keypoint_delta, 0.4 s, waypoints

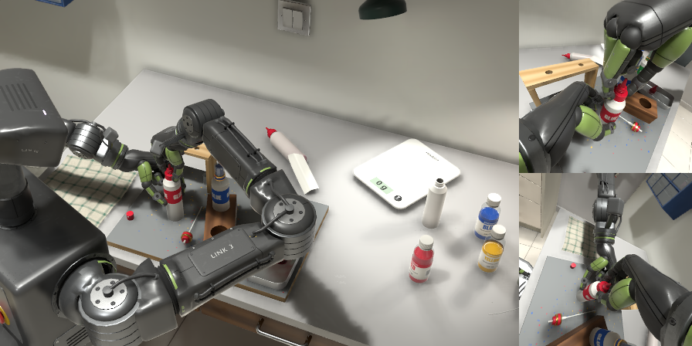R -189 1039 1145, 0 100 -1, -71 0 71, 10, tips 16 30 124, 16 64 125, 7 45 63, -10 42 56, -22 41 51. L -191 1112 1150, 50 64 -58, -76 0 -65, 19, tips 15 -23 124, 15 -69 125, 7 -45 63, -10 -43 56, -22 -42 51. Base. Camera 1187, 0 67 74, 100 0 0

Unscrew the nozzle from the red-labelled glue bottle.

R500499497499501520501501484t500506499i500494499m500500499r500501499l500500500 L500501500511500510488500490t501481495i502518495m500500500r500501500l500500500 B500500500
